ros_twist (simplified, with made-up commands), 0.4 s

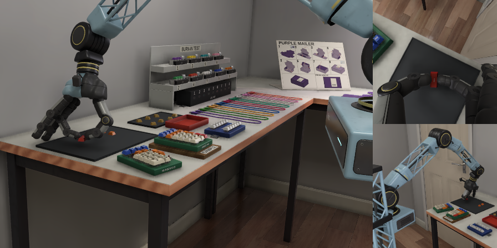R 795 -84 24, -8 37 -93, 99 14 -2, 11, tips 0 -19 158, 30 112 167, 0 15 160, -30 112 167. Camera 286 900 340, 21 -95 -24, -97 -23 4

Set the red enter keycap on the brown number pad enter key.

twist: {linear: {x: -0.093, y: 0.021, z: 0.032}, angular: {x: 0.00, y: -0.02, z: 0.30}}
gripper: {position: 0.000}
thumb: {thumb_x: 0.000, thumb_y: 0.000, thumb_z: 0.000}
index: {index_x: 0.000, index_y: -0.004, index_z: 0.004}
middle: {middle_x: 0.000, middle_y: 0.000, middle_z: 0.000}
ring: {ring_x: 0.000, ring_y: -0.004, ring_z: 0.003}
